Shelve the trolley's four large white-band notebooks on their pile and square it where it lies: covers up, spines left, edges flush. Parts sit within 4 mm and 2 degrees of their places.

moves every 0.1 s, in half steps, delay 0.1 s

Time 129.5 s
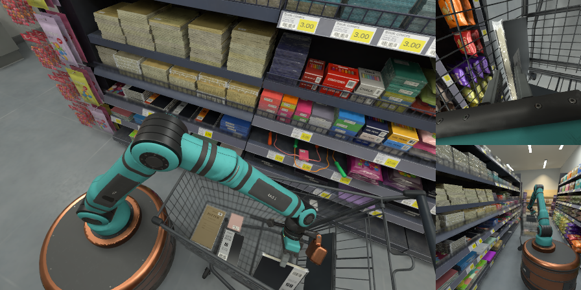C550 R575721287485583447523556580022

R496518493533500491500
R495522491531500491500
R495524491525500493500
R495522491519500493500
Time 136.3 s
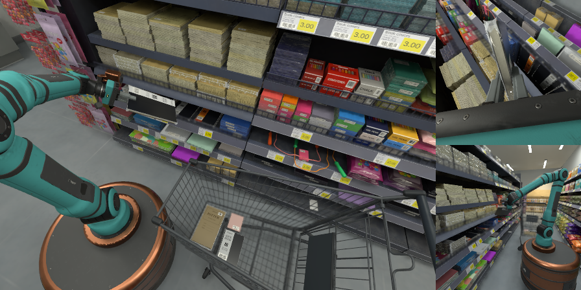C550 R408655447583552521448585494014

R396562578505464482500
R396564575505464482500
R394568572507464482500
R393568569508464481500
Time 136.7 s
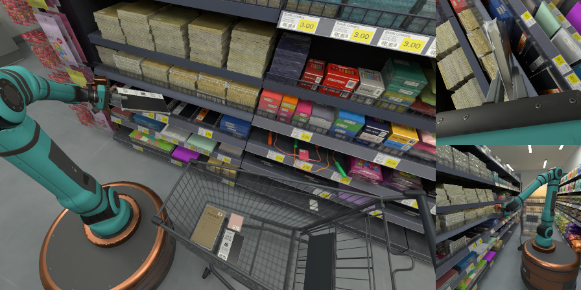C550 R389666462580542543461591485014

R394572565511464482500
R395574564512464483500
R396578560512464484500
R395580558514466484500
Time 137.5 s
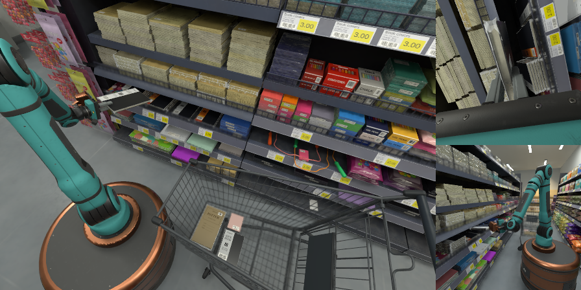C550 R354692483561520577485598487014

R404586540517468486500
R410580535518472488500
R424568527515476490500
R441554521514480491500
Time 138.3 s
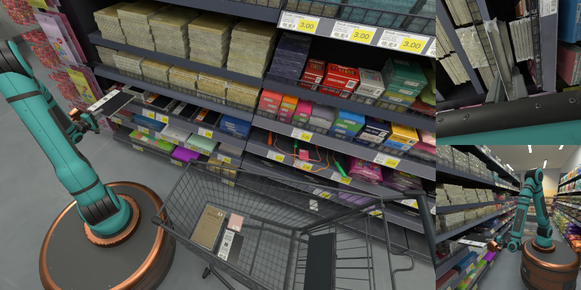C550 R329714493538502593500600498014

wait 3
R502494499
R504494498506500498500
hold
hold
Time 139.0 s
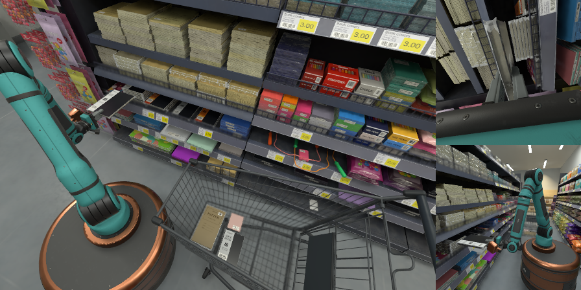C550 R329714493538501593500600499014

hold
R505494513
R513496531
R523496555
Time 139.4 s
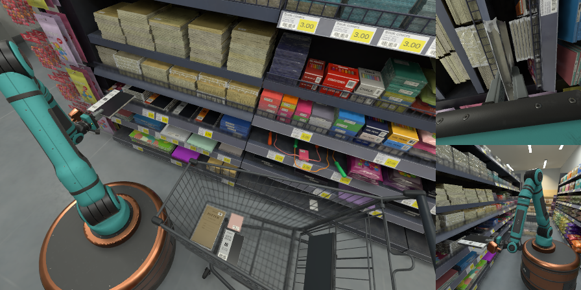C550 R329714493538501593500600499014

R532496571504500500500
R538496590
R543496603
R547496611
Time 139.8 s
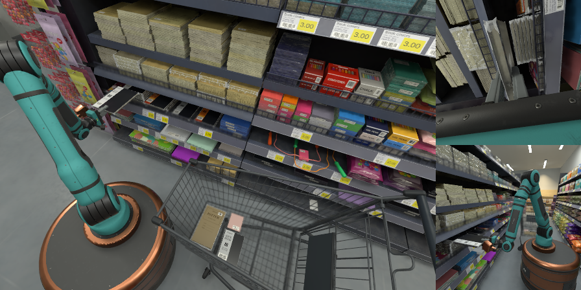C550 R333714503537501593500600499014

R547496612
R546496609
R544496605
R544494601
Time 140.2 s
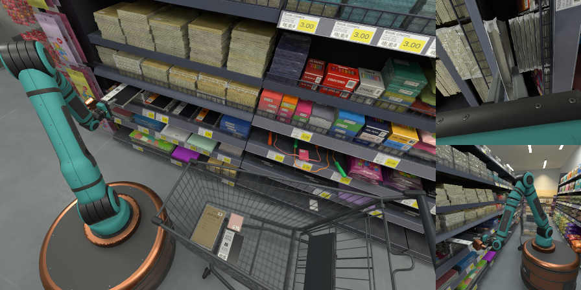C550 R341715524537501593500600500014

R544496601
R544494599
R541496598
R537496588
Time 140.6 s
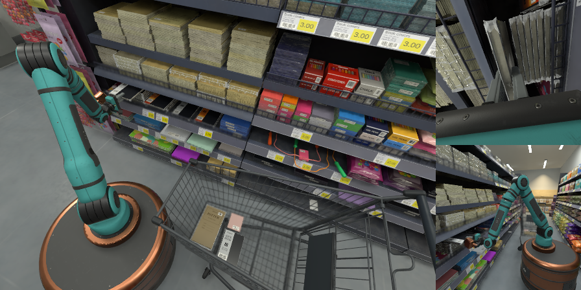C550 R349715541537501593500600500014

R533498577
R525506557
R517512538
R507510519
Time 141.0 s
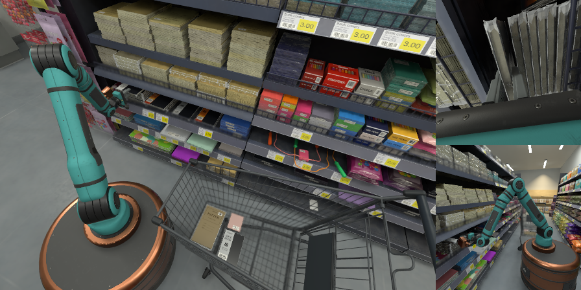C550 R354716555538500593500600500014

R503504507
hold
hold
hold
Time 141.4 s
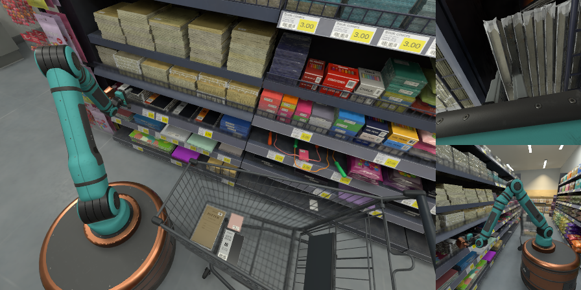C550 R356718557538500593500600500014

R499496498500498500510
R501496497500498500508
hold
hold
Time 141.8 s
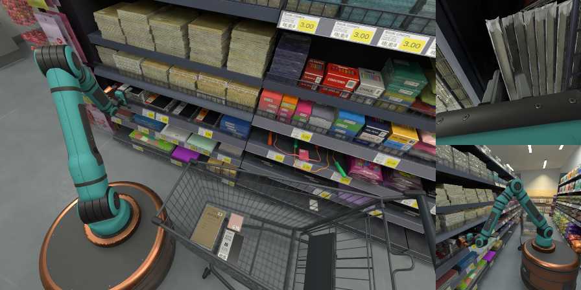C550 R355718557537500593500600500022

hold
R499498498
R499500496
R495500487
R489498472
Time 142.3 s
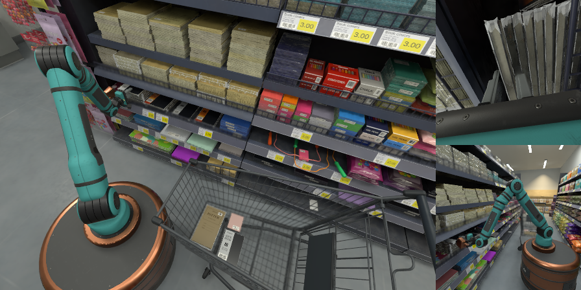C550 R355718557537500593500600500022

R483496457
R479496448
R479496448
R482496455
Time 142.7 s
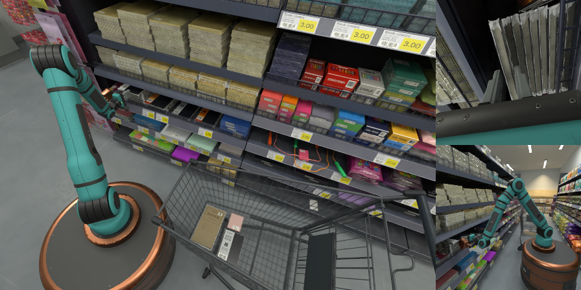C550 R352718550537500593500600500022

R485484472500502500500
R487472488
R491470504
R499476513500502500500
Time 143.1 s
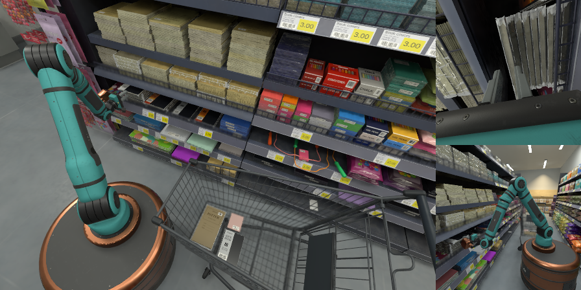C550 R350716546537500593500600500022

R505486524
R512492530
R515494535
R518496538
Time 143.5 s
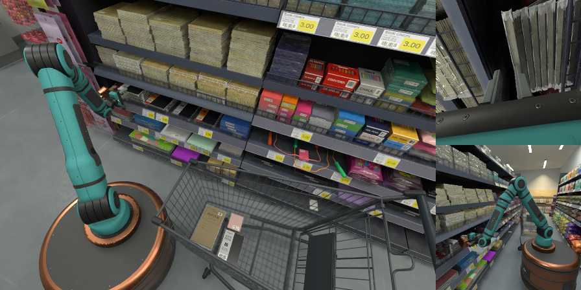C550 R351714550538500592500600500022

R518496538
R517496536
R514496529
R512496523
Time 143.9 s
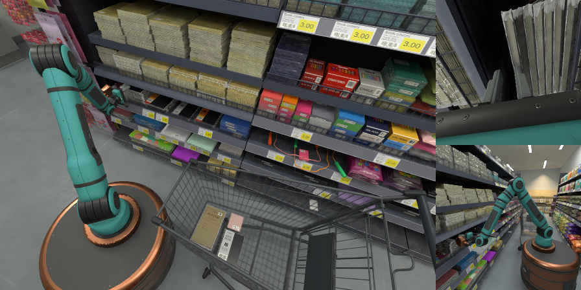C550 R353714557538500592500600500022

hold
hold
hold
hold
R493496483
